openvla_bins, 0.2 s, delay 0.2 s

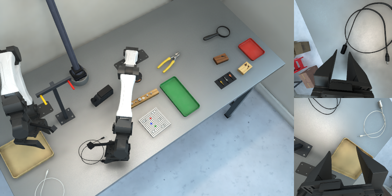R -449 186 1314, 12 65 75, -11 76 -64, 75. L -192 284 1386, -26 70 66, -9 -70 71, 34. Camera 1407, 8 -45 -89

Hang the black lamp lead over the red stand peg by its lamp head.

128 128 128 128 128 128 255 128 130 130 129 128 128 116
